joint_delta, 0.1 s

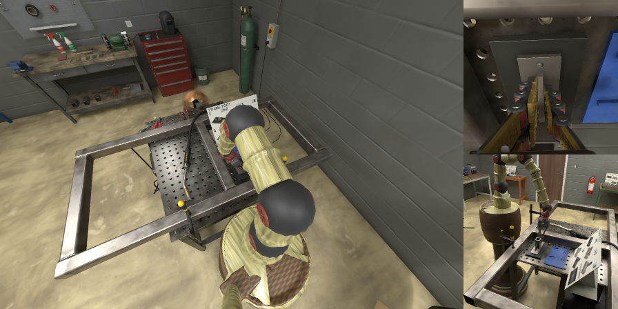R joints 15 5 66 84 -51 34 -49, 448 -233 69, -9 -42 -90, 99 -17 -2, 8. Torso joints 415. Base. Camera 36 147 978, 48 -34 -81, -58 -81 0

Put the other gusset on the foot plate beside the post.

R501500500500500497499514
